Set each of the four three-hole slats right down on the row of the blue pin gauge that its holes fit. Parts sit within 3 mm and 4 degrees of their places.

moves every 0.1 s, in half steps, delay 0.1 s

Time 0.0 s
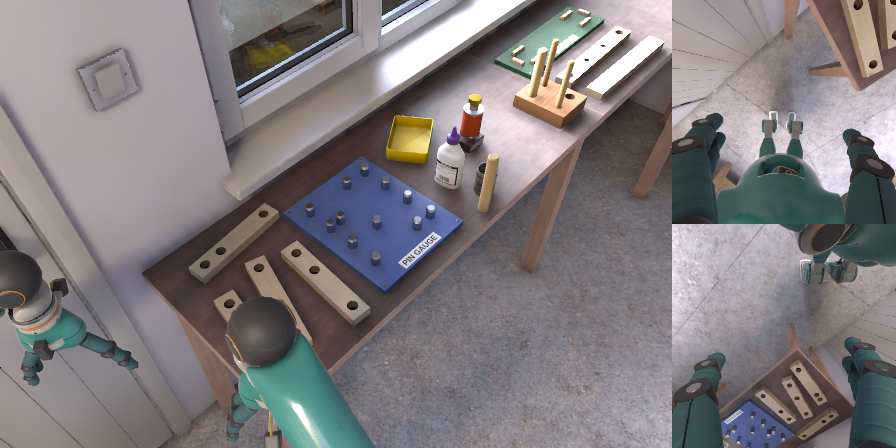C549 R473693326500600499400500492126t500425646i512574647m488574647e508671271 L391703353500600500600500508126t500575645i512426647m488426647e328674324

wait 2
B501498501
B501496501
B502495502
B502493503
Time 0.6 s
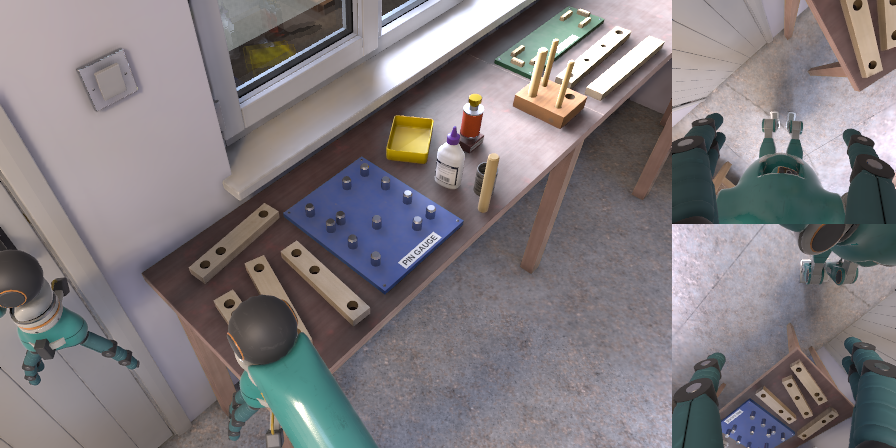C549 R473693326500600499400500492126t500425646i512574647m488574647e509671272 L391703353500600500600500508126t500575645i512426647m488426647e329674324

B503491503
B504490504
B504489504
B504487505
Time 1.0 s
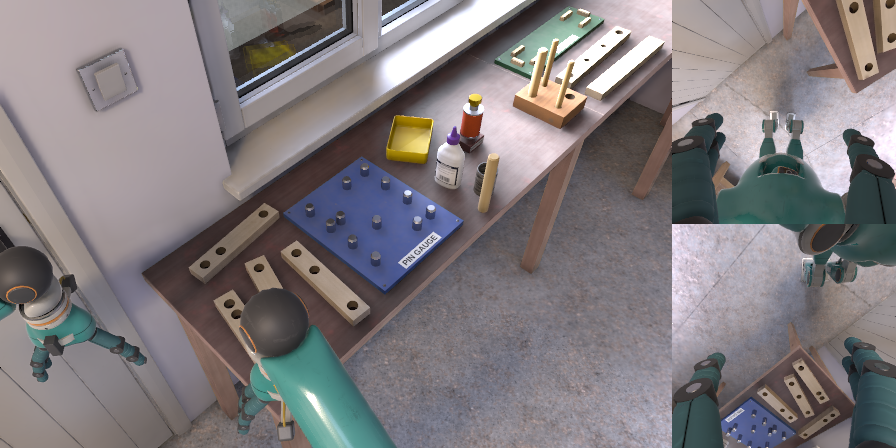C549 R476693329500600499400500491126t500425646i512574647m488574647e512671274 L394703355500600500600500509126t500575645i512426647m488426647e331674325

B505485506
B506483507
B507481507
B507480507
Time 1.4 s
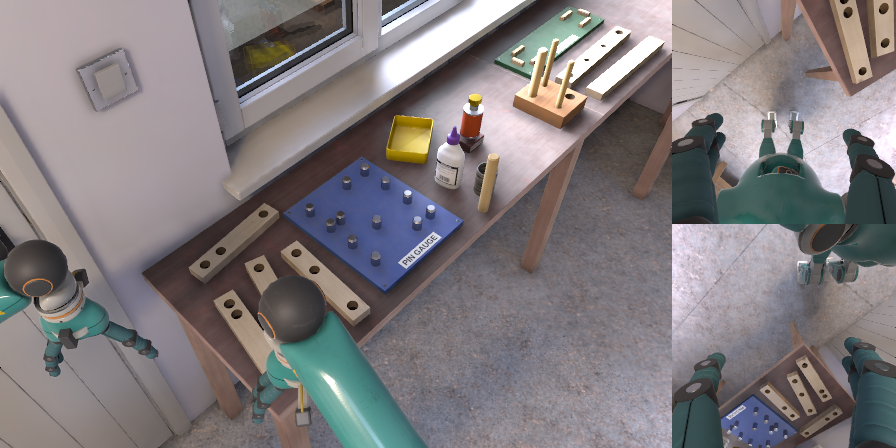C549 R481693333500600499401500489126t500425646i512574647m488574647e518671279 L398703357500600500599500511126t500575645i512426647m488426647e336674326

B507479508
B508478508
B509476509
B509474510
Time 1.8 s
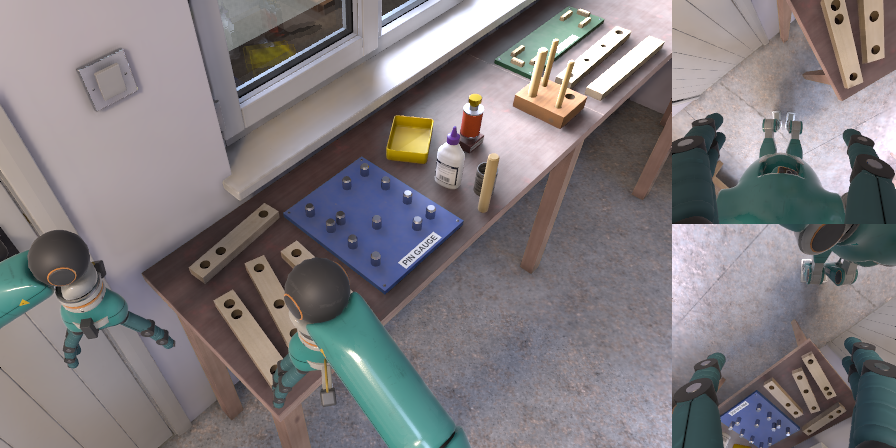C549 R488693339500600499401500487126t500425646i512574647m488574647e526671286 L405703361500600500599500513126t500575645i512426647m488426647e343674329

B509473511
B510472511
B511471511
B511470511
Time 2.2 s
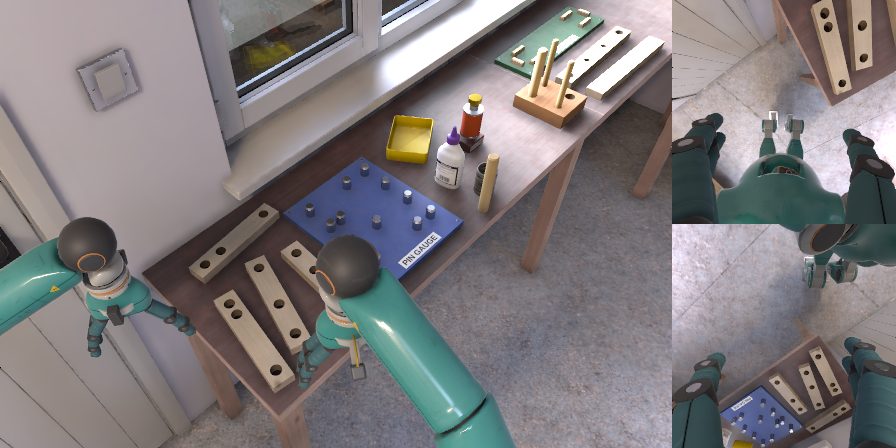C549 R498693348500600499401500483126t500425646i512574647m488574647e538671297 L413703367500600500599500517126t500575645i512426647m488426647e354674333

B511469511
B511467512
B512466513
B513465513
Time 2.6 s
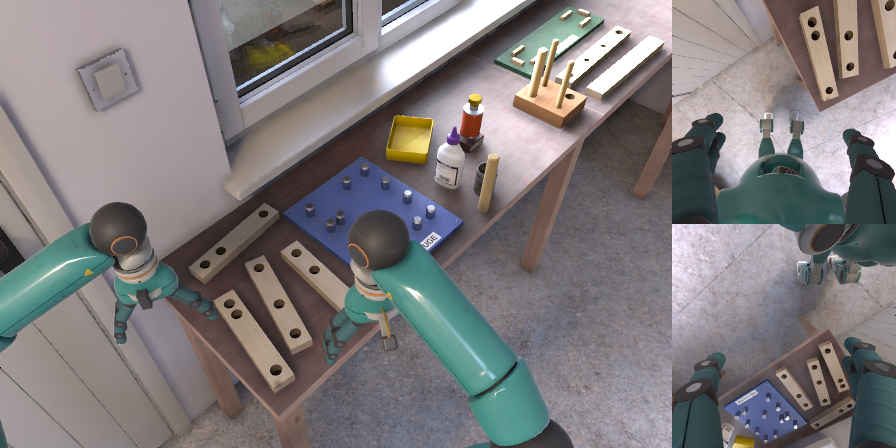C549 R506693356500600499402500480126t500425646i512574647m488574647e547671306 L421703373500600500598500520126t500575645i512426647m488426647e362674336

B513465513
B513464514
B513463514
B513462515
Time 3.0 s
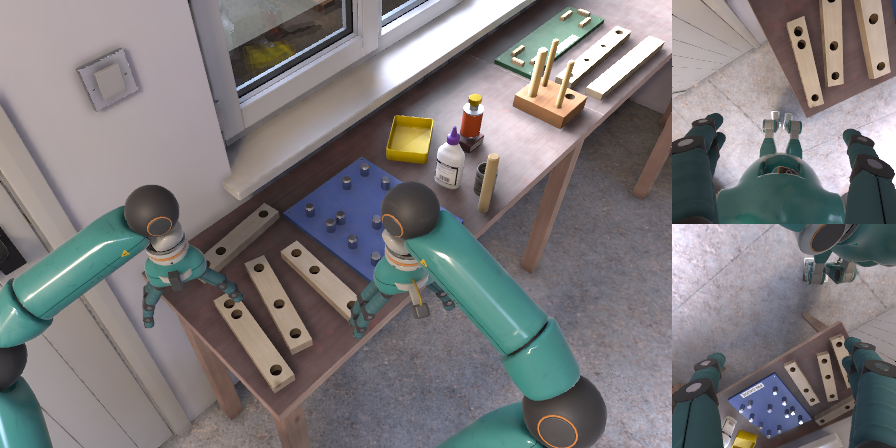C549 R518693369500600499403500476126t500425646i512574647m488574647e562671322 L432703382500600500597500525126t500575645i512426647m488426647e376674343

B514462515
B514461515
B514461515
B514460515
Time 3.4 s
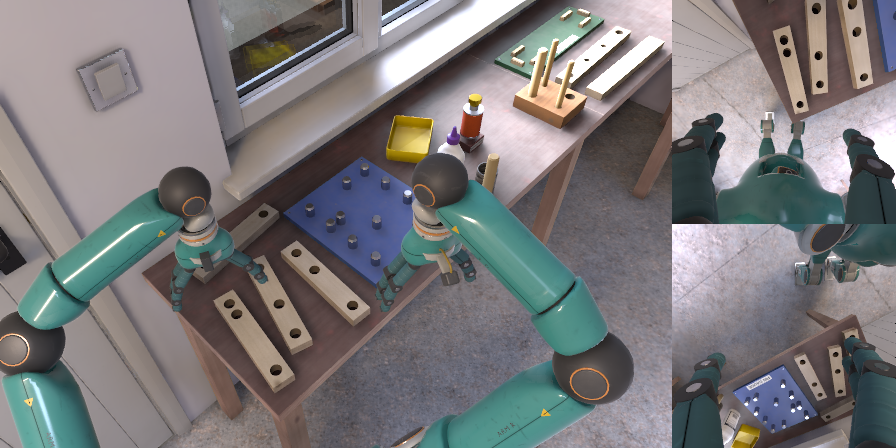C549 R527693380500600499404500472126t500425646i512574647m488574647e572671333 L441703390500600500596500529126t500575645i512426647m488426647e385674348

B515460515
B515459515
B515459515
B514459515
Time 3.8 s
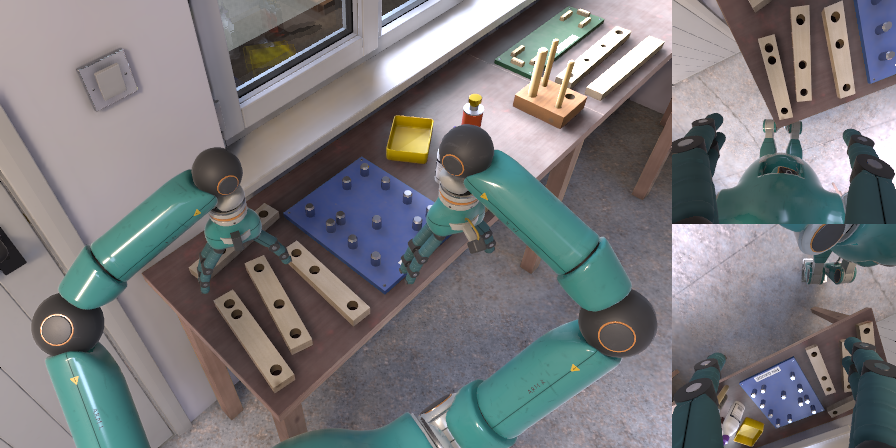C549 R539693396500600499406500467126t500425646i512574647m488574647e587671353 L453703401500600500594500533126t500575645i512426647m488426647e400674357

B514459516
B515459516
B515459516
B515459515
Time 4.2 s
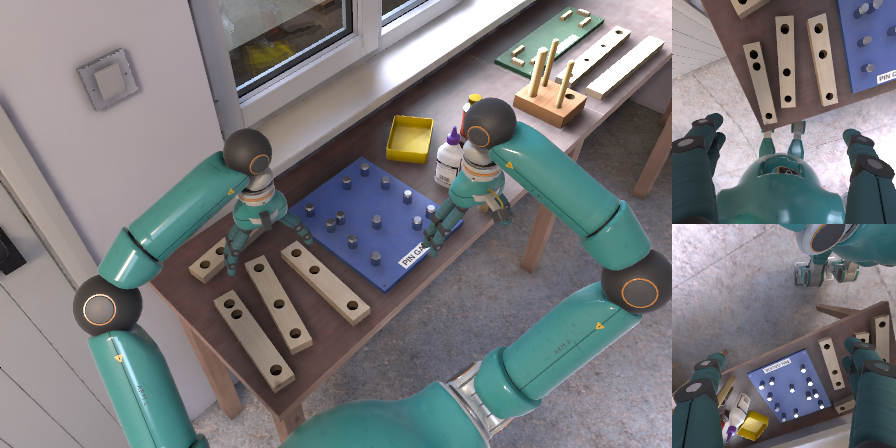C549 R547693408500600500407500463126t500425646i512574647m488574647e596671365 L461703409500600500593500537126t500575645i512426647m488426647e409674362

B515460515
B514460515
B514460516
B514461515
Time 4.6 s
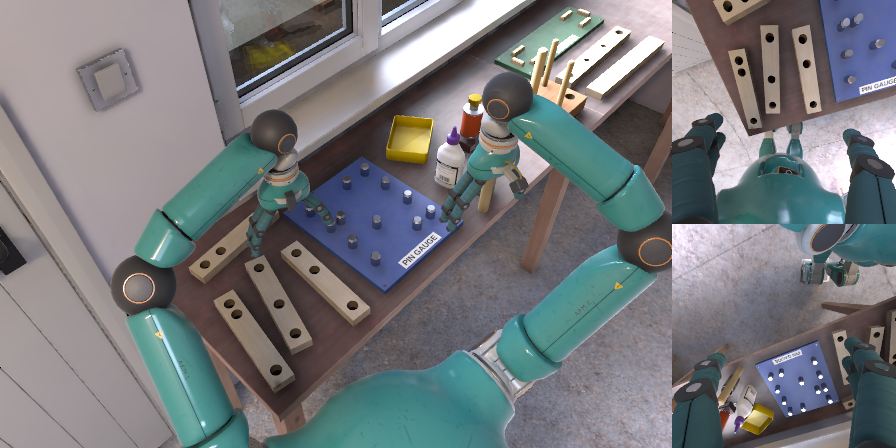C549 R558693425500600499409500458126t500425646i512574647m488574647e610671386 L471703421500600500591500542126t500575645i512426647m488426647e423674373

B514461515
B514461515
B514462514
B514463514
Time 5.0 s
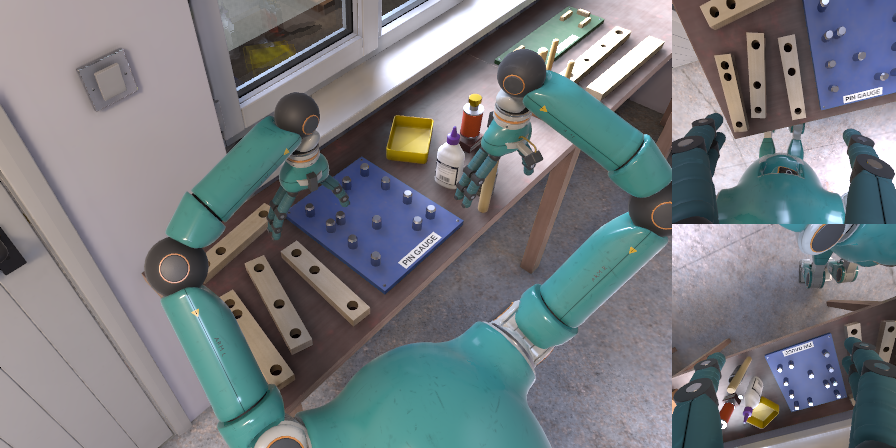C549 R566693439500600499411500454126t500425646i512574647m488574647e620671403 L480703432500600500589500546126t500575645i512426647m488426647e433674381

B513464514
B512464514
B512465513
B512466512
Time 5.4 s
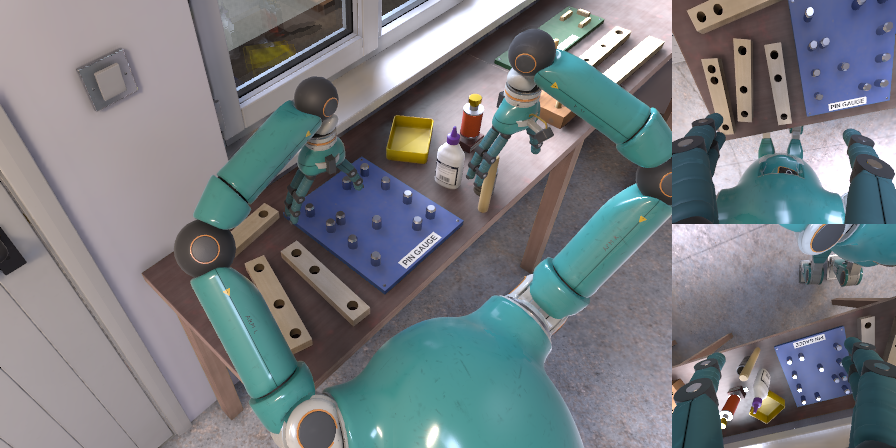C549 R573693452500600500413500450126t500425646i512574647m488574647e628671419 L487703442500600500587500550126t500575645i512426647m488426647e443674389

B512467512
B512468512
B511470512
B510471511
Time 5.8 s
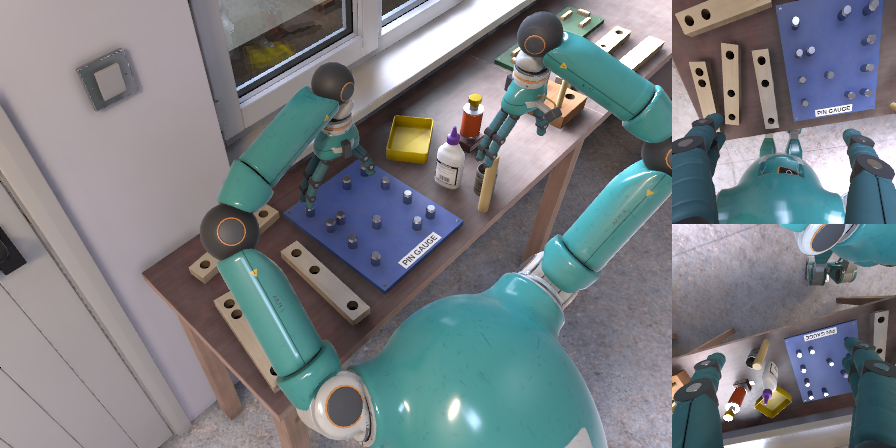C549 R578693464501600500415500448126t500425646i512574647m488574647e633671430 L492703450500600500585500553126t500575645i512426647m488426647e449674395

B510472511
B510473510
B509474510
B509475509
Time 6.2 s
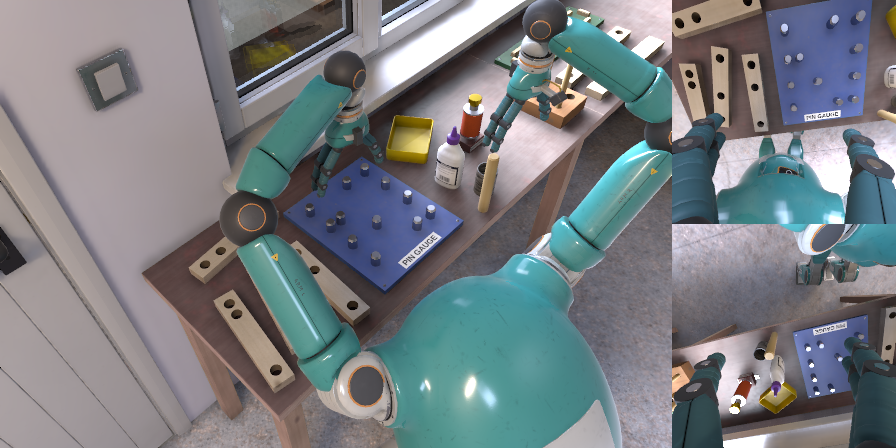C549 R583693476501600499417500445126t500425646i512574647m488574647e640671446 L498703459500600500583500556126t500575645i512426647m488426647e457674404

B508477509
B507479508
B507480508
B507481507
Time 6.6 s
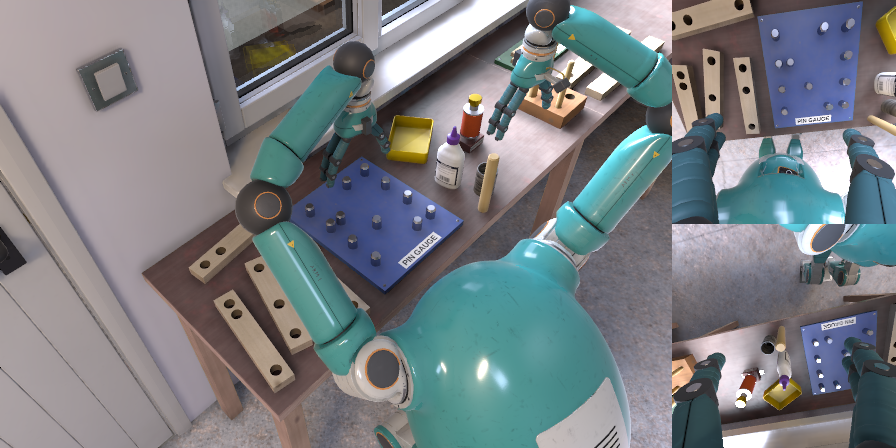C549 R586693484501600500418500443126t500425646i512574647m488574647e644671456 L501703465500600500582500558126t500575645i512426647m488426647e463674409

B506483506
B505485506
B505486505
B504488505
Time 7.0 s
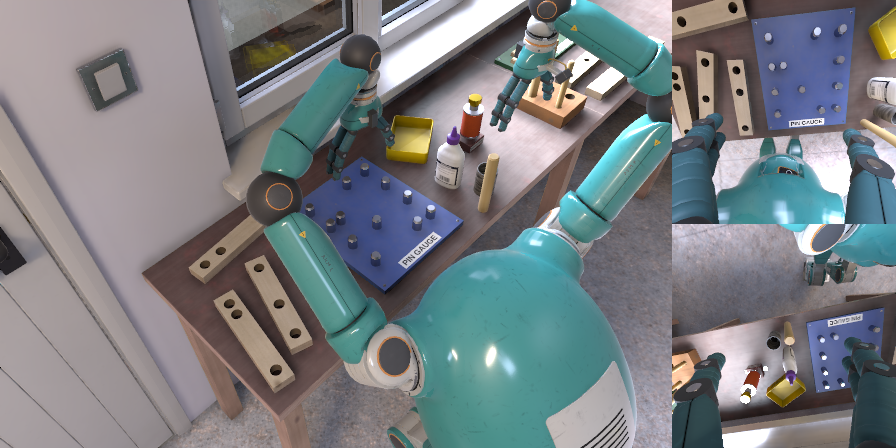C549 R588693490501600500419500441126t500425646i512574647m488574647e646671461 L504703470500600500581500559126t500575645i512426647m488426647e465674412

B504489504
B503491503
B503493503
B502495502
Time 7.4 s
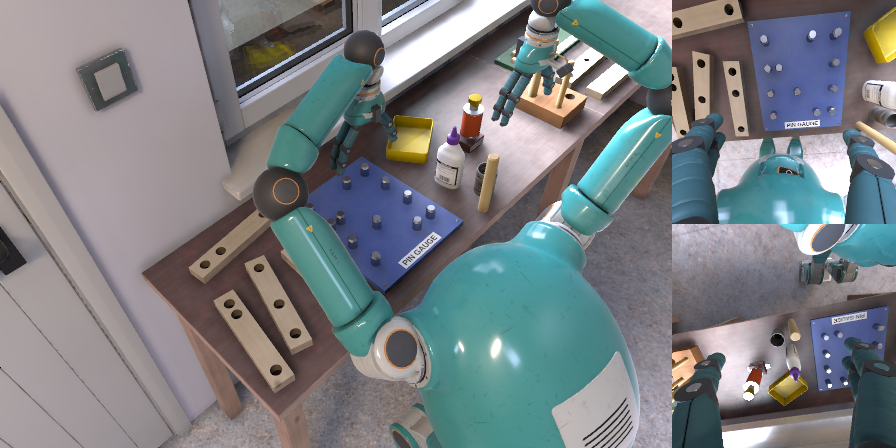C549 R589693494500600500420500440126t500425646i512574647m488574647e648671467 L506703473500600500580500560126t500575645i512426647m488426647e468674416

B501496501
hold
hold
hold
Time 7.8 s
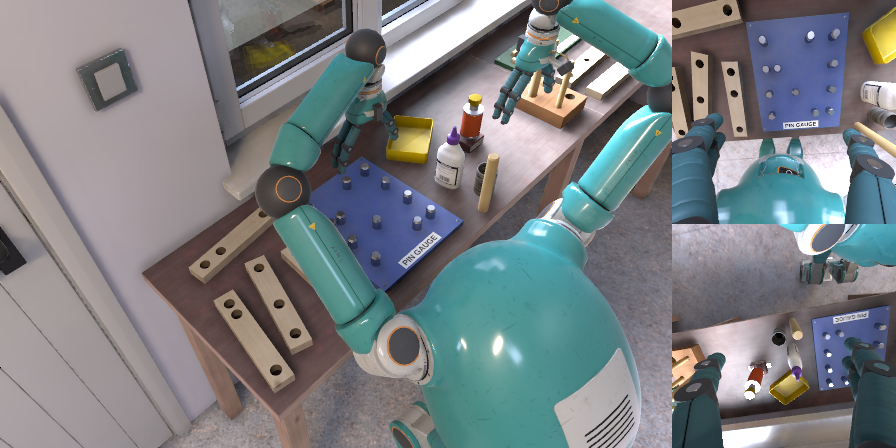C549 R590693495500600500420500440126t500425646i512574647m488574647e649671468 L506703474500600500580500560126t500575645i512426647m488426647e469674416

hold
hold
hold
L500512498t500492500i500508500m500508500
L497526497t500488500i500512500m500512500
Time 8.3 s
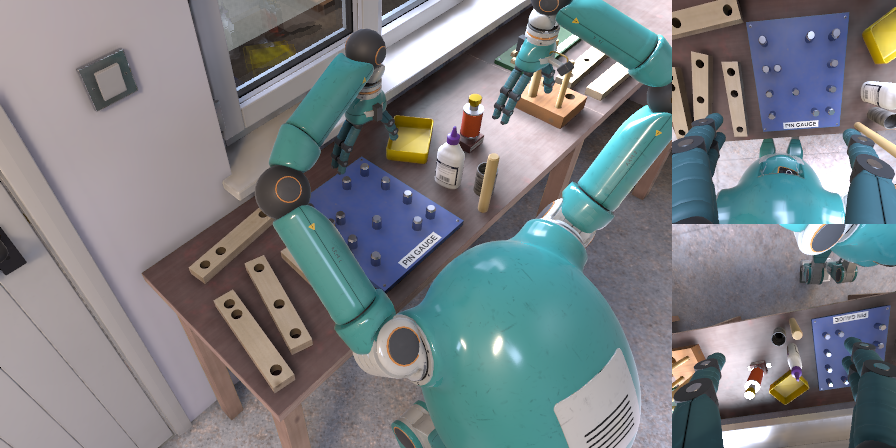C549 R590693495501600500420500440126t500425646i512574647m488574647e649671468 L506703474500600500580500560126t500575645i512426647m488426647e468675416

L489546490t500489500i500511500m500511500
L483564481500498500500t500491500i500511500m500511500
L474574469t500493500i500511500m500511500
L466576459500498500500t500494500i500511500m500511500
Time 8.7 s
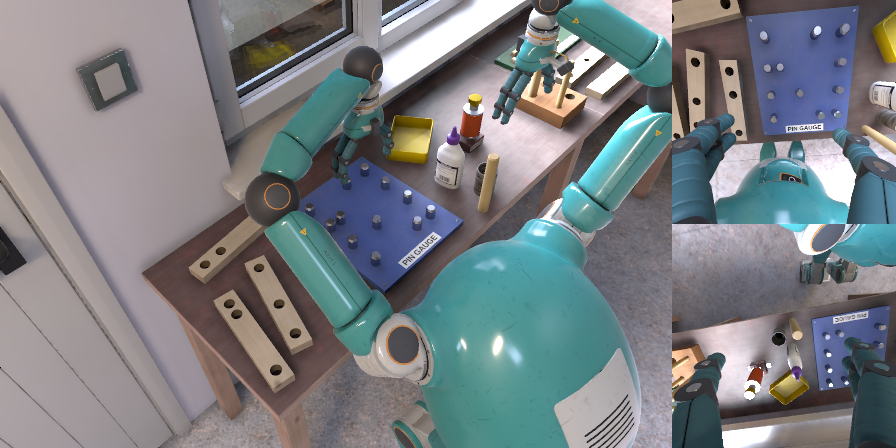C549 R590693495500600500420500440126t500425646i512574647m488574647e649671468 L504712472500600500580500560106t500562646i512439647m488439647e463678414

L460572452t500494500i500511500m500511500e445526449
L457568448500498500500t500494500i500511500m500511500
L455564447500496500500t500493500i500510500m500510500
L455562447t500492500i500504500m500504500
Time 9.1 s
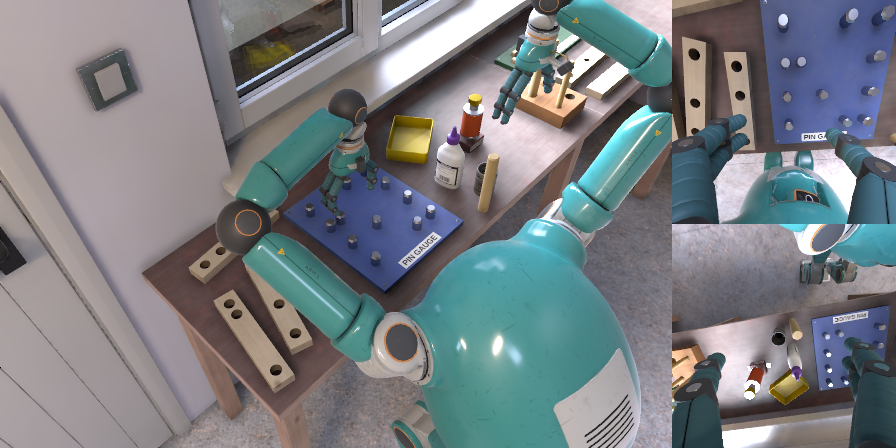C549 R590693495500600500420500440126t500425646i512574647m488574647e649671468 L494730460500600500579500562082t500554646i512455647m488455647e448686401

L455562447t500491500i500504500m500504500
L457566446500498500500t500491500
L460572450t500497499i500506499m500506499
L463574455498498500500t500501500i500501500m500501500e475530446
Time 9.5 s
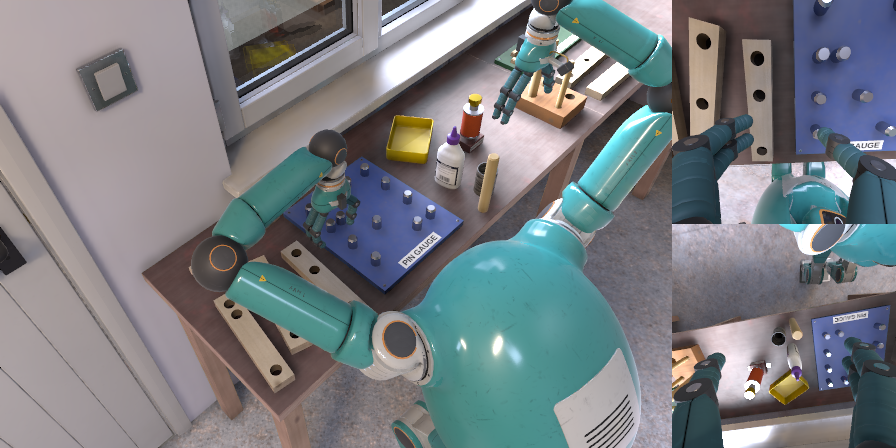C549 R590693495500600500420500440126t500425646i512574647m488574647e649671468 L486742450500600500578500563069t500545646i512459647m488459647e441692391

L469572466498498500500t500497500i500502500m500502500
L480568476500498500500t500498500i500498500m500498500
L489554486t500497500
L495534495
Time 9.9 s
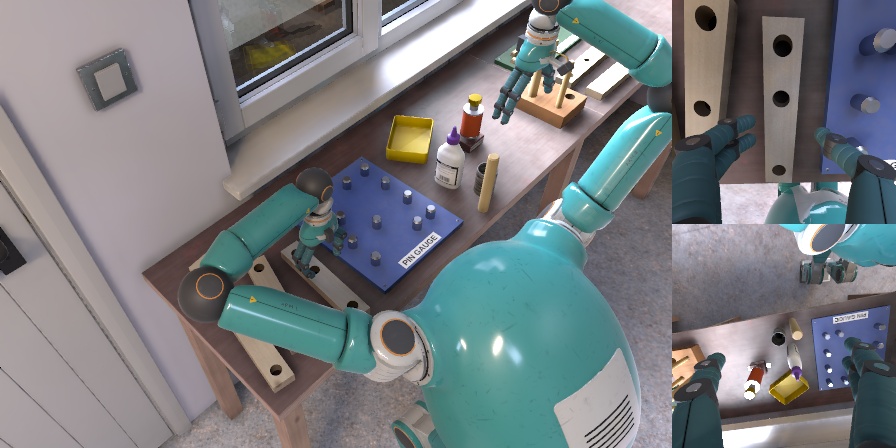C549 R590693495500600500420500440126t500425646i512574647m488574647e649672468 L479760442500600500577500564064t500542646i512461647m488461647e436700381

L498516499
hold
hold
hold
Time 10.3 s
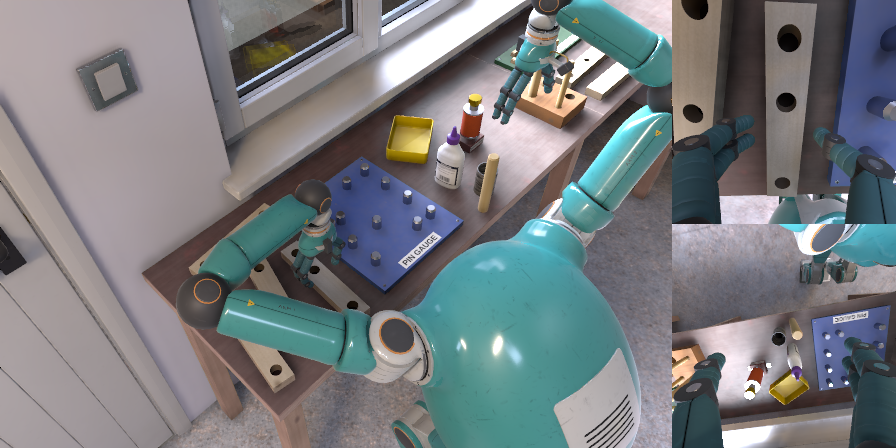C549 R590693495501600500420500440126t500425646i512574647m488574647e649671468 L478763442500600500576500564065t500541646i512460647m488460647e435701381

L502506501500498500500i500501500m500501500
L504516501
L504528501
L502532500t500496500i500504500m500504500
L500530500t500495500i500505500m500505500
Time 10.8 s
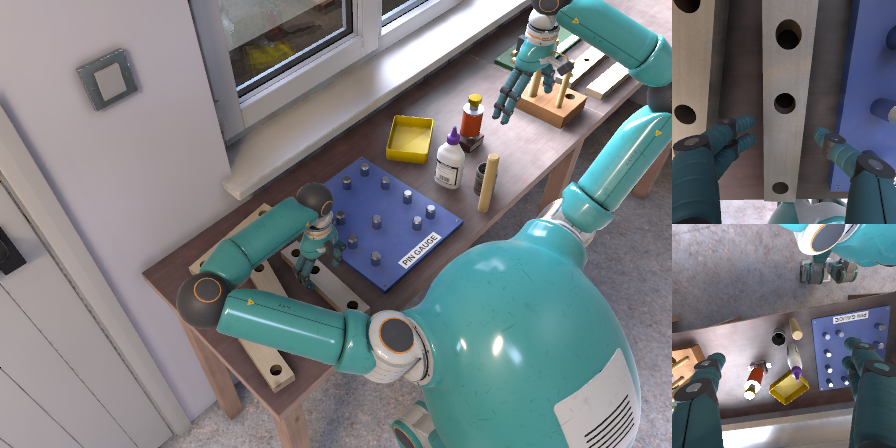C549 R590693495501600500420500440126t500425646i512574647m488574647e649671468 L479767442500600500576500565064t500541646i512460647m488460647e435703382

L500520500t500495500i500505500m500505500
L500510500t500495500i500505500m500505500
Lt500495500i500505500m500505500
Lt500495500i500505500m500505500
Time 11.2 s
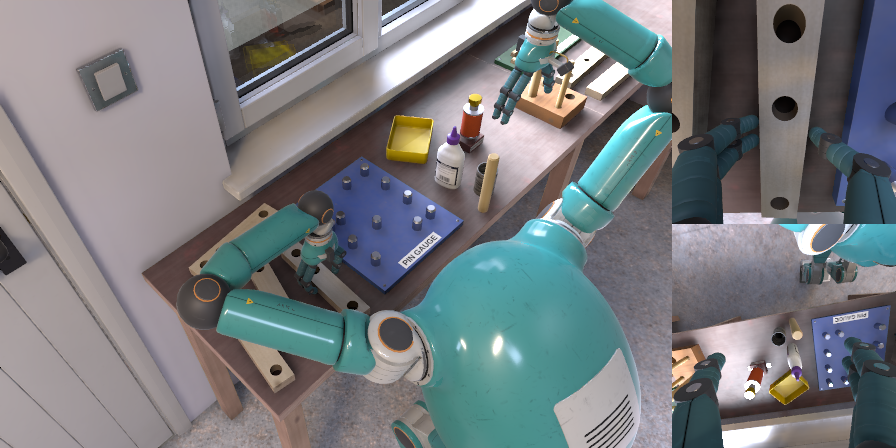C549 R590693495501600500420500440126t500425646i512574647m488574647e649671468 L479771442500600500576500565052t500535646i512466647m488466647e434704383

Lt500494500i500505500m500505500
Lt500499500i500501500m500501500
Lt500489497i500508498m500508498
L500498500t500479493i500516496m500516496
L500486500t500471489i500521494m500521494
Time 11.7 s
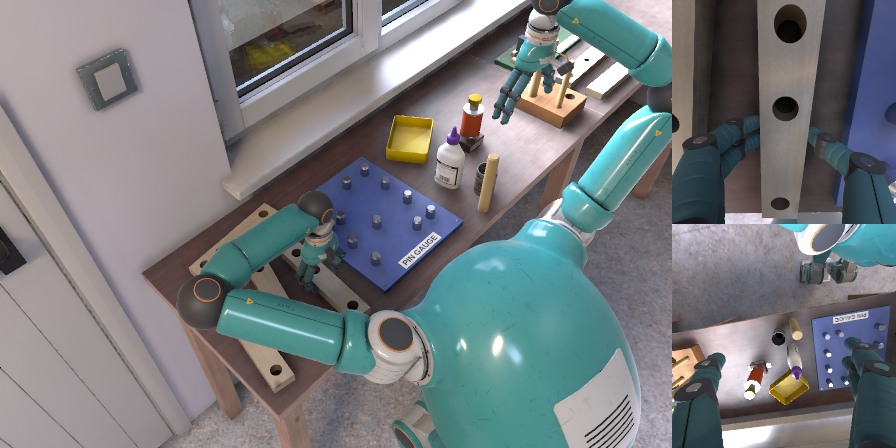C549 R590693495501600500420500440126t500425646i512574647m488574647e649671468 L479771442500600500576500565045t500531645i512469646m488469646e434704383

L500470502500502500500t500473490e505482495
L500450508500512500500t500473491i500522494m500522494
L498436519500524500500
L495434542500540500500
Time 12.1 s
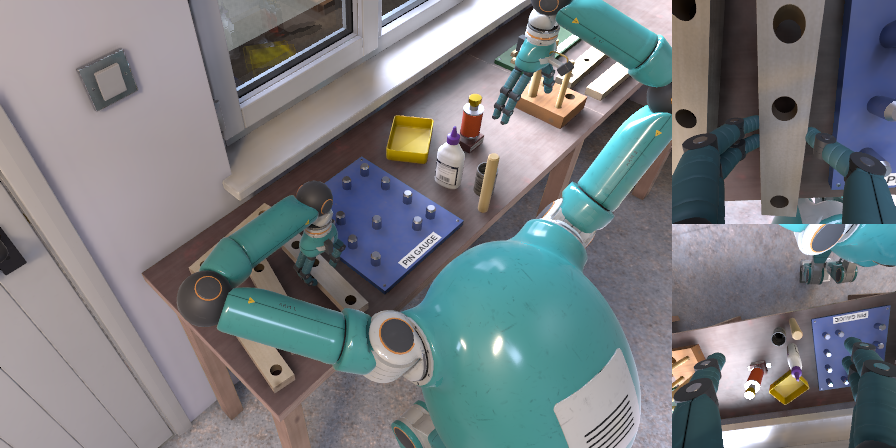C549 R590693495501600500420500440126t500425646i512574647m488574647e649671468 L479761444500600500581500558044t500530645i512469646m488469646e436700383

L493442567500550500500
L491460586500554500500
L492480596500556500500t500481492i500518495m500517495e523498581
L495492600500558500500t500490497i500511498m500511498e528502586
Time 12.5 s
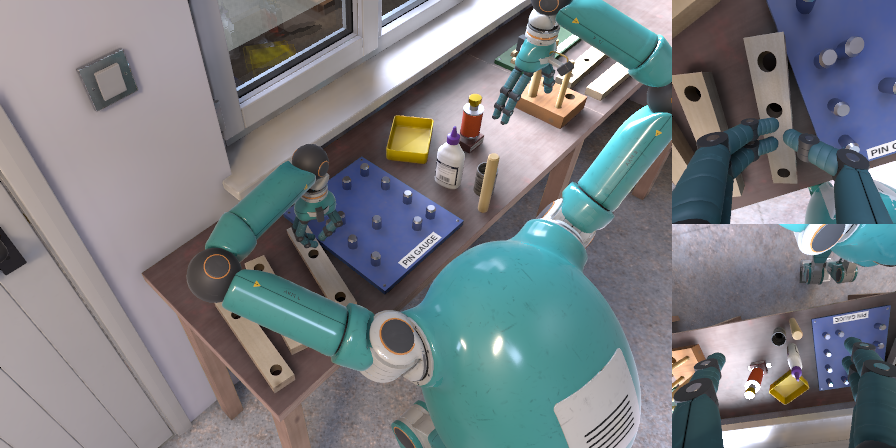C549 R590693495501600500420500440126t500425646i512574647m488574647e649671468 L477752461501600500598500522000t500504636i512490641m488490641e440699397

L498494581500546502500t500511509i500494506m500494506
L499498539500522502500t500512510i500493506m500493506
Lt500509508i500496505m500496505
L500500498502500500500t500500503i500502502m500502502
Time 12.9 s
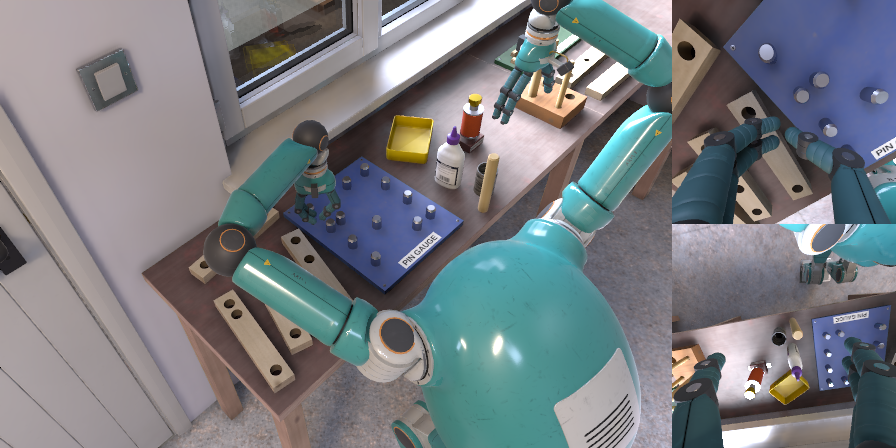C549 R590693495501600500420500440126t500425646i512574647m488574647e649671468 L477751472500600499600500501008t500512644i512487646m488487646e443700406

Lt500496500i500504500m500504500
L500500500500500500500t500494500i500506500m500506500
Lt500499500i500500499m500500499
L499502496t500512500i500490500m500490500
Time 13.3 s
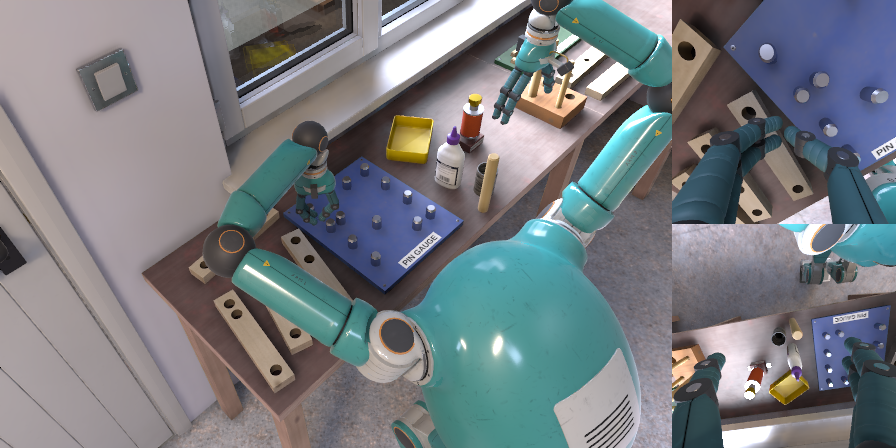C549 R590693495501600500420500440126t500425646i512574647m488574647e649671468 L477751472500600500600500501000t500508646i512491647m488491647e443700406

L500504492t500521500i500481500m500481500
L498506484500496500500t500525500i500474500m500477500
L496508476500492500500t500523500i500477500m500478500
L498510472500486500500i500485500m500485500
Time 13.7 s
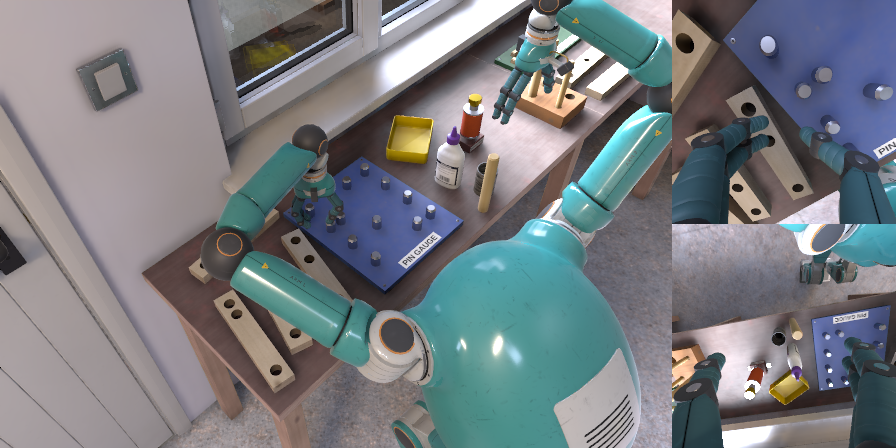C549 R590693495501600500420500440126t500425646i512574647m488574647e649672468 L477752469500600500600500504048t500533646i512468647m488469647e441700403

L497512468500480500500
L496514464500476500500
L494516458500470500500
L496518456500468500500m500499500
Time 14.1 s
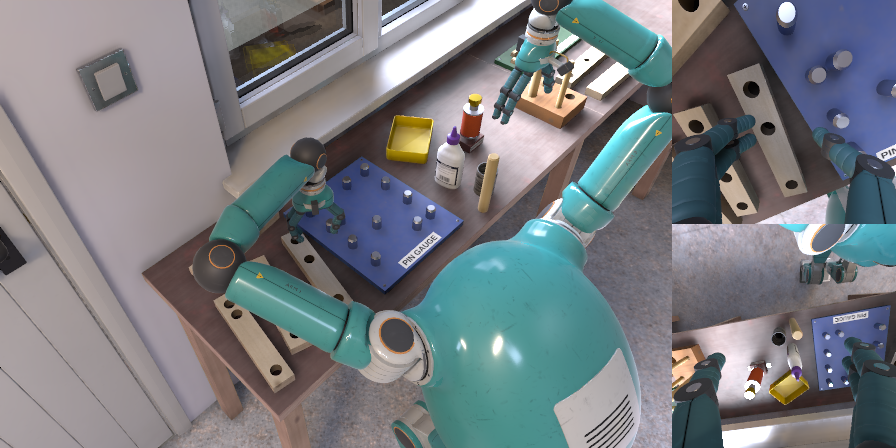C549 R590693495500600500420500440126t500425646i512574647m488574647e649672468 L476755461500600500598500522063t500541646i512461647m488461647e439701396

L496520456500468500500
L497520460500472500500
L497520468500476498500
L496518476500480498500
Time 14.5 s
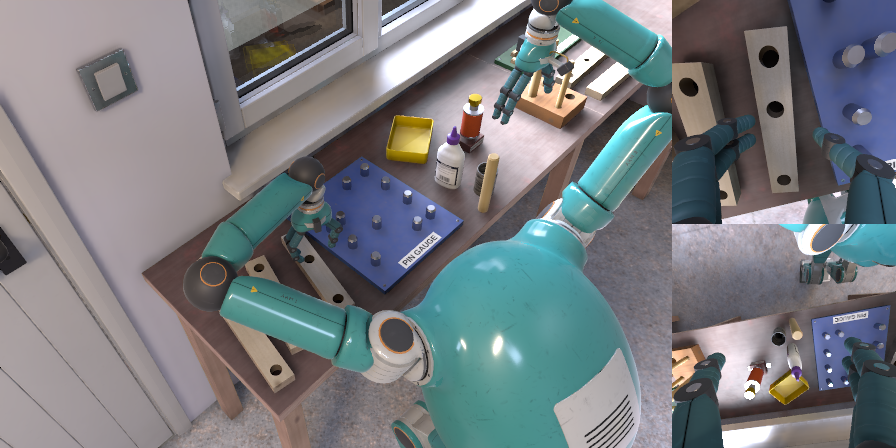C549 R590693495500600500420500440126t500425646i512574647m488574647e649672468 L475759453500600500591500540063t500541646i512461647m488461647e437702390

L498516482500484500500e498498482
L499512488500488500500
L499508494500492500500
hold
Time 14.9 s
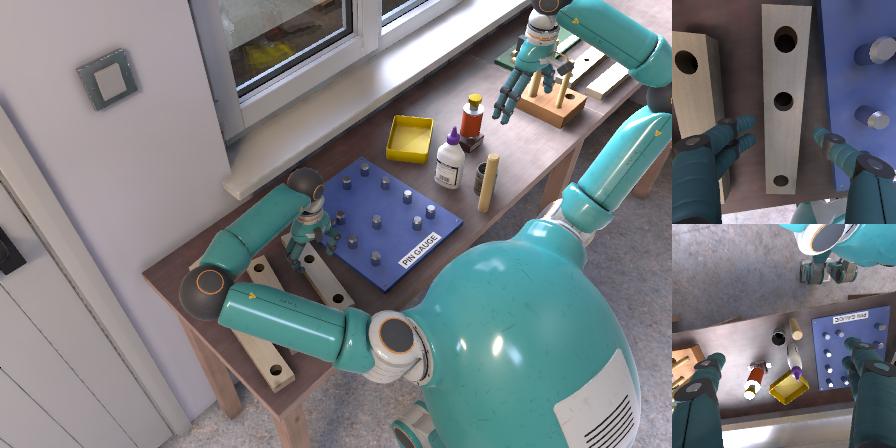C549 R590693495501600500420500440126t500425646i512574647m488574647e649672468 L475762449500600500586500551063t500541646i512461647m488461647e436702385

L500502500
hold
hold
L502510500
L502520500
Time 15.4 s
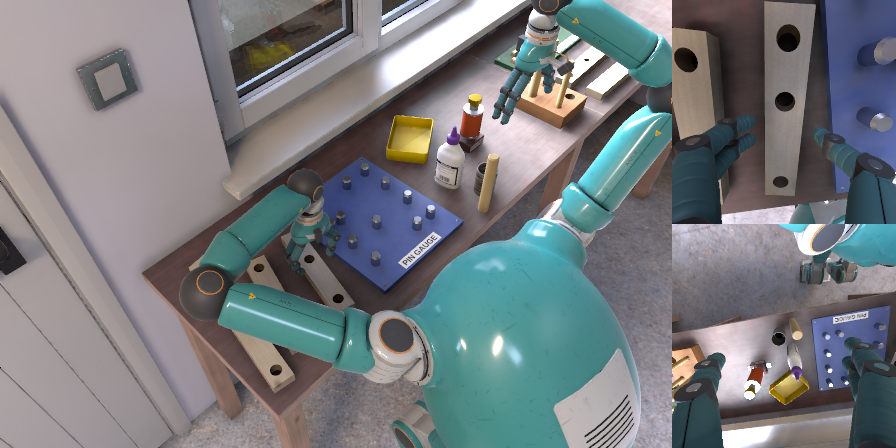C549 R590693495501600500420500440126t500425646i512574647m488574647e649672468 L475763449500600500586500551063t500541646i512461647m488461647e435702386

L500532500
L500536500t500496500i500504500m500504500
L500532500t500495500i500505500m500505500
L500524502t500495500i500505500m500505500
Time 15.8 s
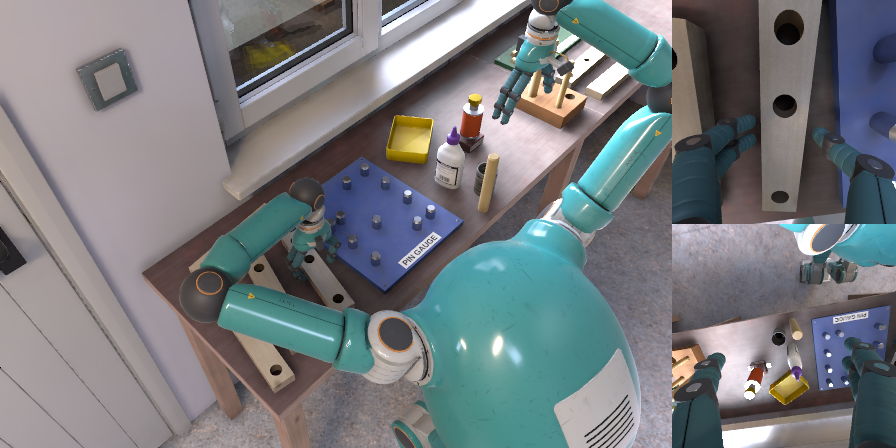C549 R590693495501600500420500440126t500425646i512574647m488574647e649672468 L475770449500600500586500551060t500539646i512462647m488462647e435705386

L500514500t500495500i500505500m500505500
Lt500495500i500505500m500505500
Lt500495500i500505500m500505500
Lt500494500i500505500m500505500
